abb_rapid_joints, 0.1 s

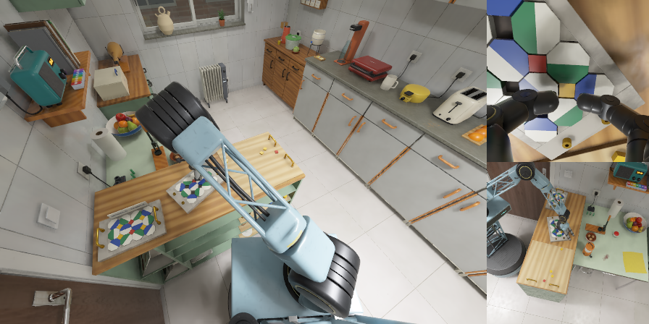R joints -54 53 -22 96 31 36 13, 613 433 45, 0 0 -100, 100 2 0, 20, tips 0 -23 158, 30 121 160, 0 21 160, -30 122 160. Torso joints 624. Base. Camera 15 201 908, 62 -3 -79, -4 -100 0
MoveAbsJ [-53.8,53.2,-22.2,96.4,30.9,36.2,13.4], vmax, fine, tool0;
g_MoveTo 20.0;
Set_thumb [0.0,-22.7,157.8];
Set_index [30.3,121.4,160.0];
Set_middle [0.0,20.6,160.5];
Set_ring [-30.3,121.8,159.7];
Set_torso [623.8];
Set_base [0.0,0.0,0.0];

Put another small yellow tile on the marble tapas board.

MoveAbsJ [-52.7,52.0,-23.0,96.5,30.4,37.6,13.7], vmax, fine, tool0;
g_MoveTo 23.2;
Set_thumb [0.0,-24.0,157.8];
Set_index [30.3,124.4,157.8];
Set_middle [0.0,21.7,160.5];
Set_ring [-30.3,125.0,157.2];
